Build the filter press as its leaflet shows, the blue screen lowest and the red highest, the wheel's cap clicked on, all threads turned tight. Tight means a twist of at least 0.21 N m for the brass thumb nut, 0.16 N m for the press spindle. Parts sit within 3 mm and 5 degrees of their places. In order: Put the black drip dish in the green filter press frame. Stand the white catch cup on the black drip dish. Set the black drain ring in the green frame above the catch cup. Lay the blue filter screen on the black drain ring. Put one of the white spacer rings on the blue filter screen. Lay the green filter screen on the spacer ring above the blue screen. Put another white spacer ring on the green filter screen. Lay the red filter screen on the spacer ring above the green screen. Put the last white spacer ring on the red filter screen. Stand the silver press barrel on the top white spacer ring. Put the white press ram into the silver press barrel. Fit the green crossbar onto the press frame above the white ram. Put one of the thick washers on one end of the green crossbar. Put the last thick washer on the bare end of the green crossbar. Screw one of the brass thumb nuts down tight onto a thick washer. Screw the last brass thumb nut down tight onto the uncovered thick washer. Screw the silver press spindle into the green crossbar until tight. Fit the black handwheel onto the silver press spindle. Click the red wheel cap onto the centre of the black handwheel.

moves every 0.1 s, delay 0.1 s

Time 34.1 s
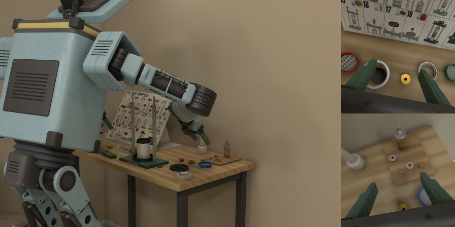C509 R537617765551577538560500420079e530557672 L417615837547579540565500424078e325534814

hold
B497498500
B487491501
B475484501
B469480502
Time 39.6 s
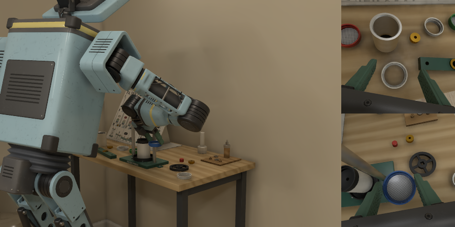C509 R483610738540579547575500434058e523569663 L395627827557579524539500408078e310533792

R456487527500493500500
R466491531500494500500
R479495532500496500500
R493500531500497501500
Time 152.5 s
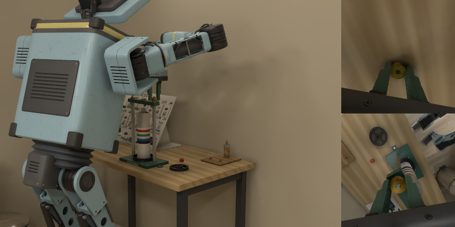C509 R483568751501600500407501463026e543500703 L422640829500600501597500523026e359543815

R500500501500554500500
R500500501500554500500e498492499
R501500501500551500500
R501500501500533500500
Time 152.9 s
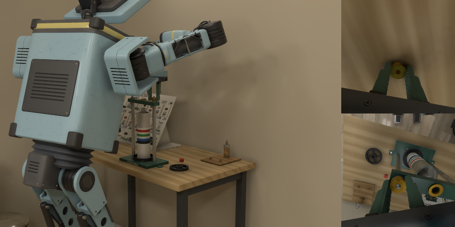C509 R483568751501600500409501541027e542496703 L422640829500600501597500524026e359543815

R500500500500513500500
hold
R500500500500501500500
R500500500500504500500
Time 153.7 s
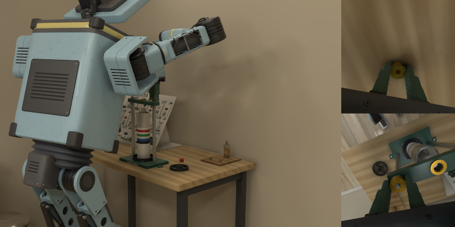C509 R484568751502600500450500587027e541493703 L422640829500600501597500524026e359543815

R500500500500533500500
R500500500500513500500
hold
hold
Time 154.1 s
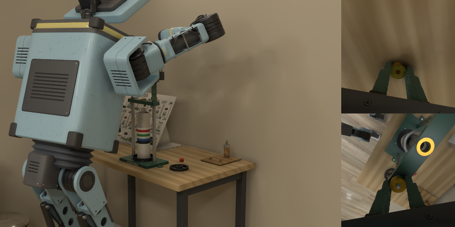C509 R483568751502600500497500600027e540490703 L422640829500600501597500523026e359543815

R500500500500500500510
hold
hold
hold
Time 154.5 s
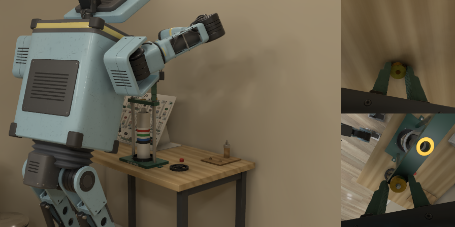C509 R484568751501600500498500600037e540490703 L422640829500600501597500523026e359543815

R500500501500496500500
R500500501500478500500
R500500500500459500500
R500500500500450500500e503507500
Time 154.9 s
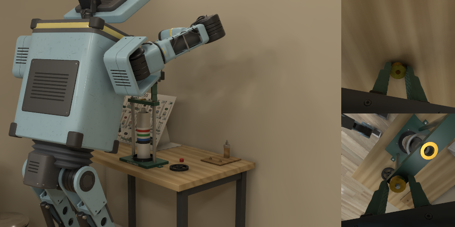C509 R483568751501600500476500597037e540491703 L422640829500600501597500524026e359543815

R500500500500448500500
R500500500500447500500
R500500500500448500500e503507500
R500500501500448500500
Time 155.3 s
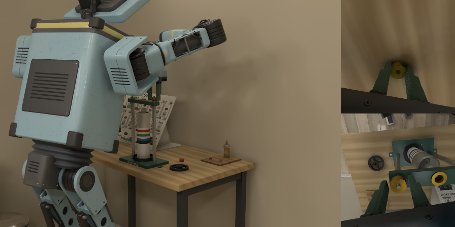C509 R483568751501600501415501552037e542495703 L422640829500600501597500524026e359543815

R500500500500448500500
R500500500500448500500e502506500
R500500500500447500500
R500500501500447499500
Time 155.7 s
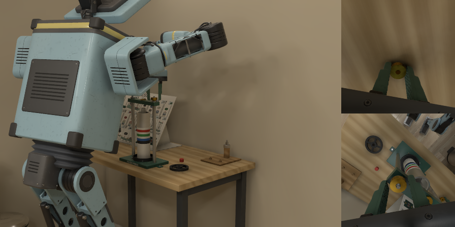C509 R483568751501600501402501478037e543498703 L422640829500600501597500524026e359543815

R501501500500451499500e502508501
R500501500500470500500
R500500500500489500500
hold
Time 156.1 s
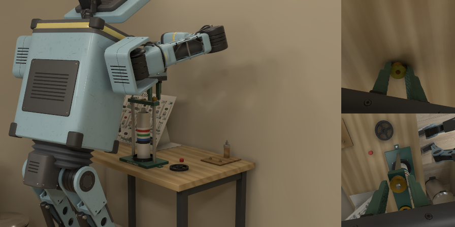C509 R483568751501600501430501429037e544501704 L422640829500600501597500524026e359543815

R500500500500500500483
hold
hold
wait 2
R500500501
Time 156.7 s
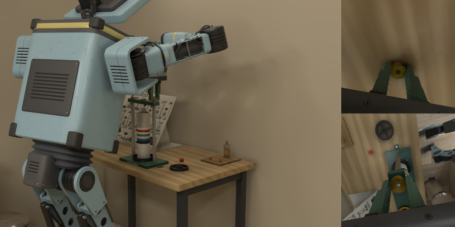C509 R483568751501600501430501429027e544501704 L422640829500600501597500524026e359543815

R500500501500503500500
R500500501500518500500
R500500501500535500490e498493500
R500500500500543500500
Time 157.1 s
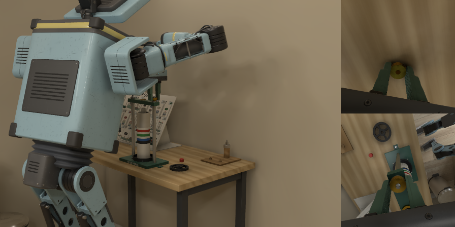C509 R483568751501600501418501442028e544501704 L422640829500600501597500524026e359543815

R500500500500544500500
R500500500500544500500
R500500500500544500500e497493500
R500500500500544500500
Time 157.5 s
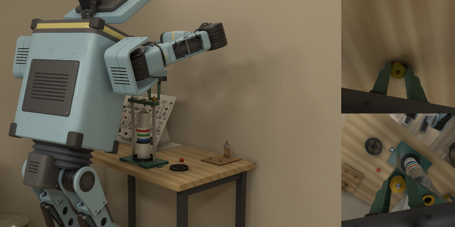C509 R483568751501600501400501503027e543499704 L422640829500600501597500524026e359543815

R500500500500541500500
R500500500500526500500e498494500
R500500501500510500500
hold
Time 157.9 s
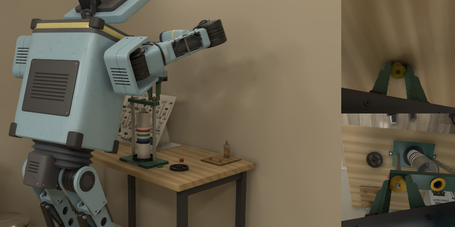C509 R483568751501600500412501548027e542496703 L422640829500600501597500524026e359543815

hold
R500499500500518500500
R500499500500536500500
R500499500500544500500
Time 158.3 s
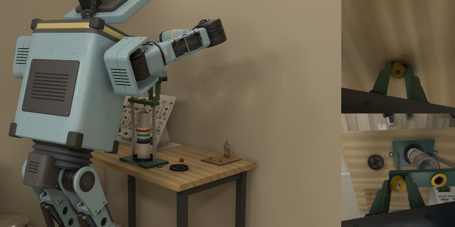C509 R483568751501600500422501563028e542495703 L422640829500600501597500524026e359543815

R500500500500544500500e497491499
R500500500500544500500
R500500500500544500500
R500500500500544500500
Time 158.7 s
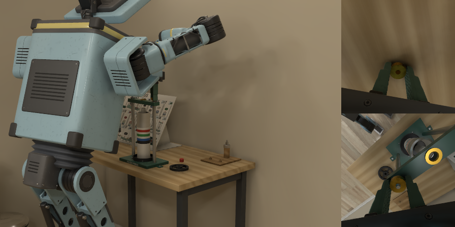C509 R483568751501600500476500597028e541492703 L422640829500600501597500524026e359543815

R500500500500541500500e497492499
R500500500500526500500
hold
R500500501500502500500
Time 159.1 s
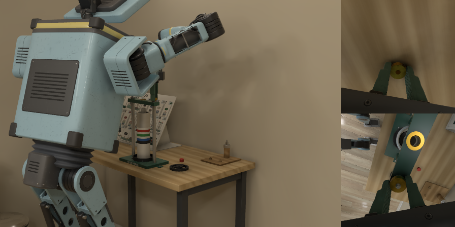C509 R483568751501600500523500597027e539489703 L422640829500600501597500524026e359543815

hold
R500500500500501500510
hold
hold
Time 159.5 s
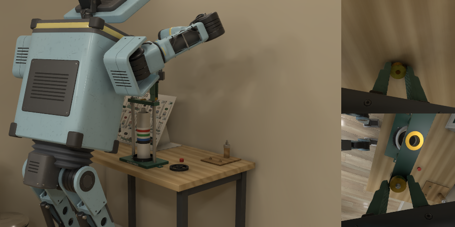C509 R483568751501600500524500597037e539489703 L422640829500600501597500523026e359543815

hold
R500500500500497500500
R500500501500480500500
R500500500500463500500e502505501
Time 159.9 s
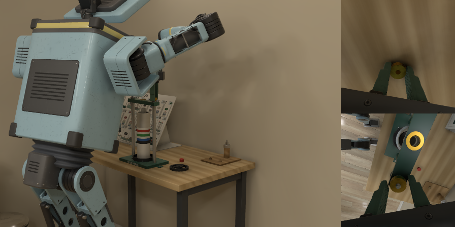C509 R483568751501600500519499598037e539489703 L422640829500600501597500523026e359543815

R500500500500455500500
R500500500500453500500
R500500500500453500500e503509501
R500500501500453500500
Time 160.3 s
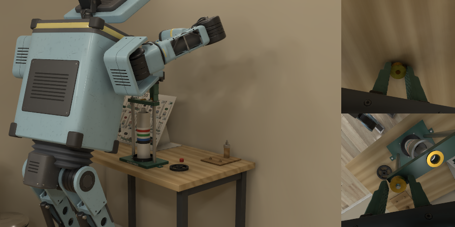C509 R483568751501600500454500589037e541493703 L422640829500600501597500523026e359543815

R500500500500453500500e502505500
R501500500500453500500
R500500500500453500500
R500501500500453500500e502507501
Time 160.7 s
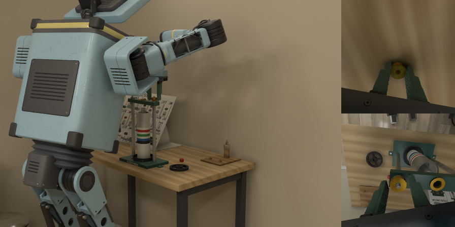C509 R483568751501600501408501538037e542496703 L422640829500600501597500524026e359543815

R500500500500453499500
R500500500500456499500
R500500501500473500500
R500500501500490500500
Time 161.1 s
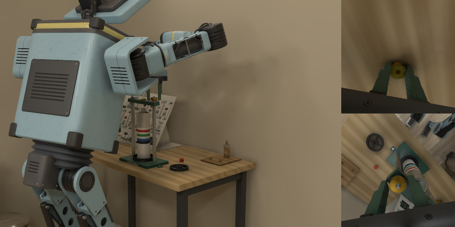C509 R483568751501600501403501474037e543499704 L422640829500600501597500524026e359543815

R500500500
R500500500500500500483
hold
hold
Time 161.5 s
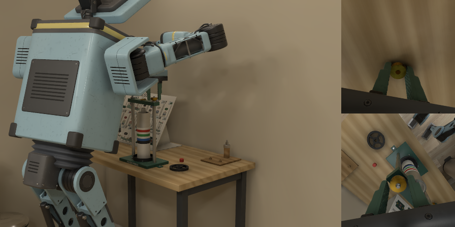C509 R483568751501600501404501471028e543499704 L422640829500600501597500524026e359543815

hold
R500500500500504500500
R500500500500523500500e498495500
R500500500500544500490
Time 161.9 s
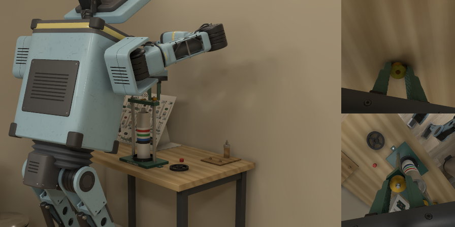C509 R483568751501600501403501476028e543499704 L422640829500600501597500524026e359543815

R500500500500554500500e497490499
R500500501500551500500
R500500501500533500500
hold
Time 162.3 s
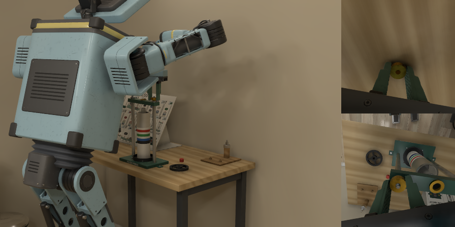C509 R483568751501600500411501546027e542496703 L422640829500600501597500524026e359543815

R500500500500502500500
hold
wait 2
R500500500500518500500
R499500500500536500500e497492500
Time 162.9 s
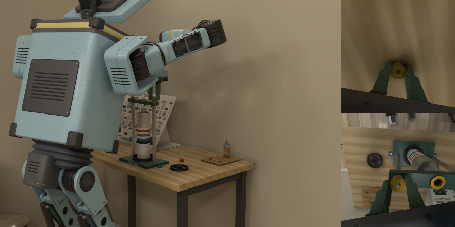C509 R483568751501600500415501552027e542496703 L422640829500600501597500523026e359543815

R499500500500544500500
R500500500500545500500
R500500500500544500500
R500500500500544500500e497491500
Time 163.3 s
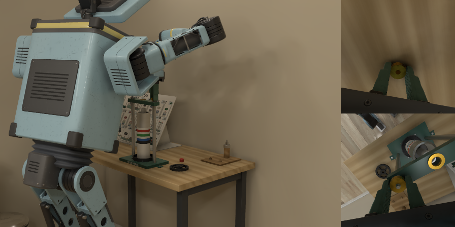C509 R483568751501600500463500593027e541493703 L422640829500600501597500524026e359543815

R500500500500544500500
R500500500500541500500
R500500500500526500500
hold
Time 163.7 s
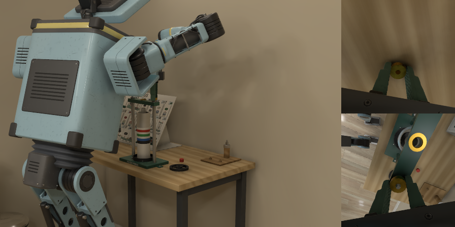C509 R483568751501600500521500598027e539490703 L422640829500600501597500523026e359543815

R500500500500502500500
hold
R500500500500501500510
hold
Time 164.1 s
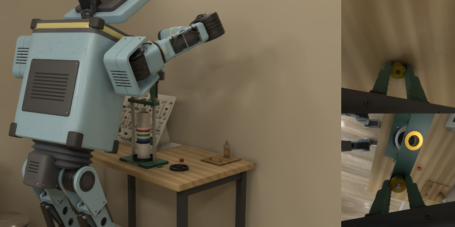C509 R483568751501600500525500597029e539490703 L422640829500600501597500523026e359543815

hold
hold
R500500501500496500500
R500500501500480500500e501501500
R500500500500463500500
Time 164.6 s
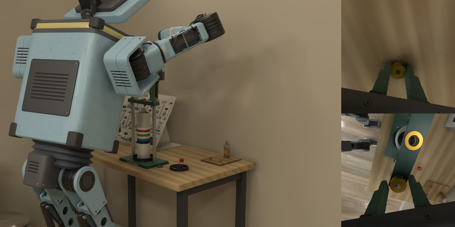C509 R483568751501600500523500597037e539490703 L422640829500600501597500523026e359543815

R500500500500454500500
R500500500500453500500e504508500
R501500500500453500500
R500500500500452500500e504507499
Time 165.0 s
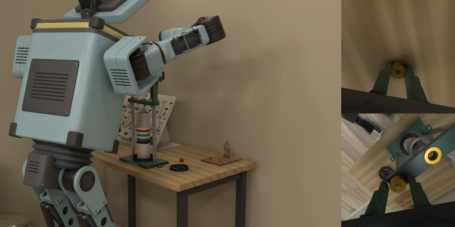C509 R483568751501600500463500593037e541493703 L422640829500600501597500523026e359543815

R500500500500452500500
R500500500500453500500
R500500500500453500500e502506500
R500500500500453500500
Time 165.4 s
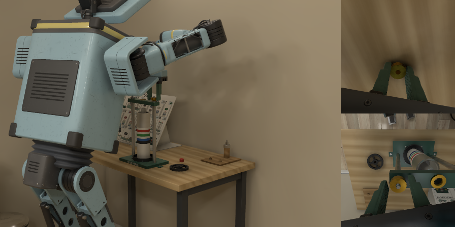C509 R483568751501600501411500546037e542496703 L422640829500600501597500524026e359543815

R500500501500452499500
R500501501500456500500e502506501
R500500500500472500500
hold
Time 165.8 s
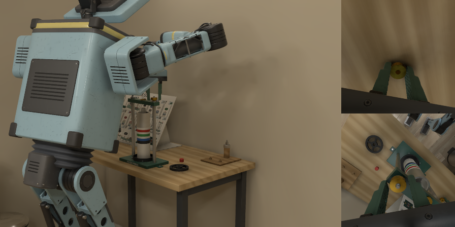C509 R483568751501600501402501479037e543499703 L422640829500600501597500523026e359543815

hold
R500500501500500500483
hold
hold
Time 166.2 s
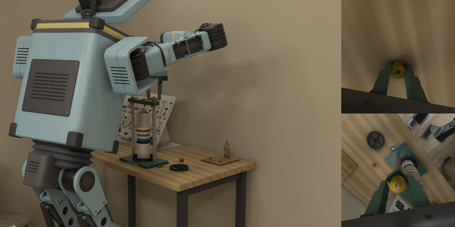C509 R483568751501600501404501470036e543499703 L422640829500600501597500524026e359543815

hold
R500500500500504500500
R500500500500523500500
R500500500500544500490
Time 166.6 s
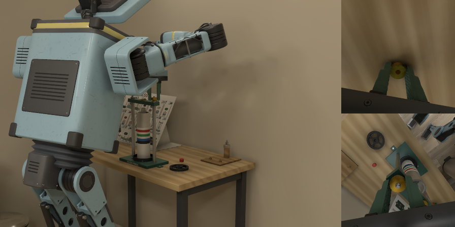C509 R483568751501600501404501472027e543499704 L422640829500600501597500524026e359543815

R500500500500554500500e497490499
R500500500500551500500
R500500500500533500500
hold
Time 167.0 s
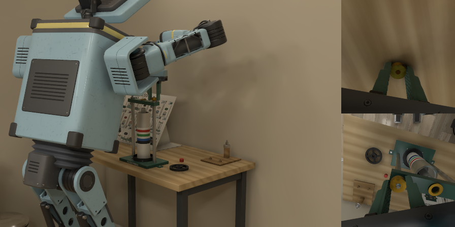C509 R483568751501600501408501540028e542496703 L422640829500600501597500524026e359543815

R500500500500502500500
hold
R500500500500503500500
R500500500500518500500
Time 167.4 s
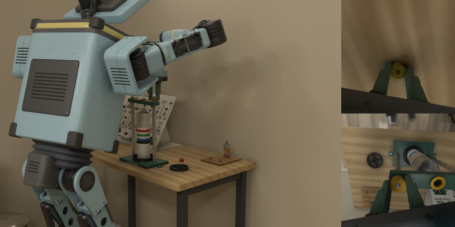C509 R483568751501600501413501550027e542496703 L422640829500600501597500523026e359543815

R500500500500535500500
R500500501500543500500e497492500
R500500501500544500500
R500500500500544500500
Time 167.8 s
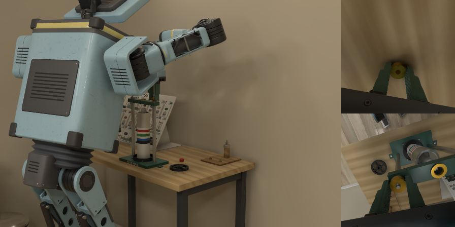C509 R483568751501600500441501581028e541494703 L422640829500600501597500523026e359543815

R500500500500544500500e496491500
R500500500500545500500
R500500500500541500500
R500500500500526500500
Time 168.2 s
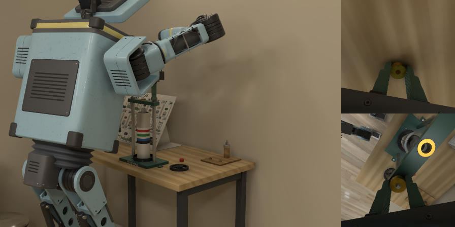C509 R483568751501600500502500600027e540490703 L422640829500600501597500523026e359543815

hold
hold
hold
R500500500500501500515
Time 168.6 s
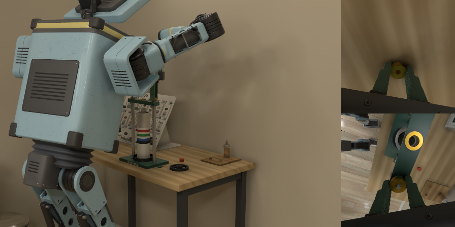C509 R483568751501600500525499597027e539490703 L422640829500600501597500523026e359543815

hold
R500500500500500500500
hold
R501494501500499500500 L501492499
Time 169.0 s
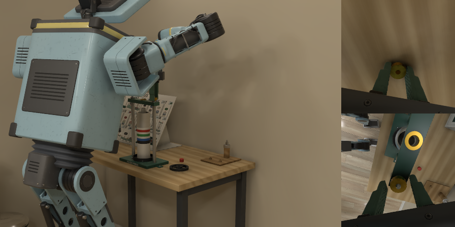C509 R483568751501600500525499597042e539490703 L422640829500600501597500523026e359543815

R503483501500498500500 L502477496500499500500
R509480502500493500500 L506462491500498500500
R517489503500486500500e505499489 L510456484500497500500e496476504
R526502506500479500500 L513455478499496500500e500476504
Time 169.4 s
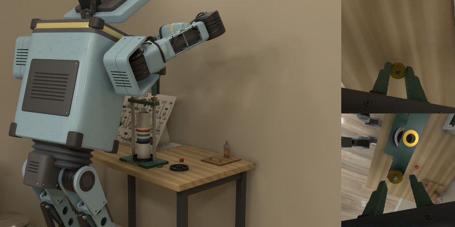C509 R486562752501600500517499598042e540488700 L423629826500600501597500525026e357538815

R533512509500473500500 L515456475499496500500
R537519510500470500500 L516457474500496500500
R539522510500469500500 L516457474500495500500
R540523510500469500503e509519492 L516457474499495501500
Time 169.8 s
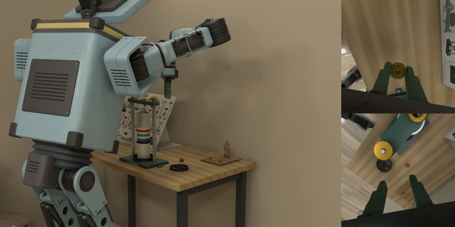C509 R500567756501600500478500597042e545495696 L430610816501600501595499532026e358529817

R541524511500469499500e507517494 L516457475499495501500
R542525512500469499500e506517496 L516456475500495500500
R542526512500469500500 L516457475500495500500
R542525512500469500503 L516457475500495500500
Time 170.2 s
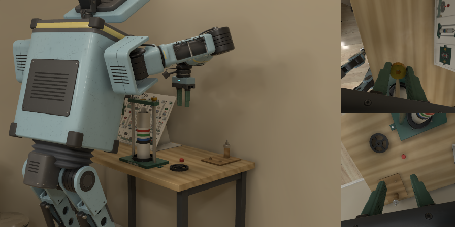C509 R518578762501600499436501577045e548503693 L438591805500600501592499539026e363520817

R542524513501469499500 L517456476499494500500e519475496
R542525513501469499500 L517457475499494500500
R542525513500469500500 L518458474500494500500
R541525513500469500503e499516511 L519461472500494500500
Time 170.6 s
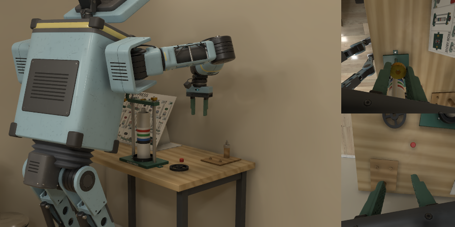C509 R536589768501600500409501541048e550511694 L445572795501600501588499547026e371510816

R540524513501469499500e498515513 L521465469500495500500
R538523513501468499500e497518514 L521473465500497500500
R536521513501468500500e495518516 L522481464500498500500
R535522512500469500500e492518518 L518493470
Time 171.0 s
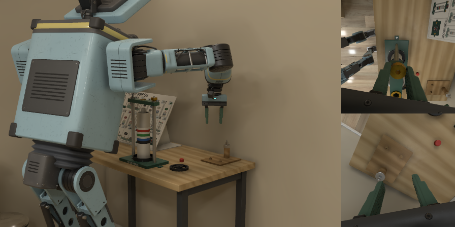C509 R552599774501600499400501495051e549519699 L455559781501600501585499553026e383501812

R533523512500470499500 L512503479499500500500
R526525510501474499500 L506507489
R517528507501482499500
R510522505501490499500
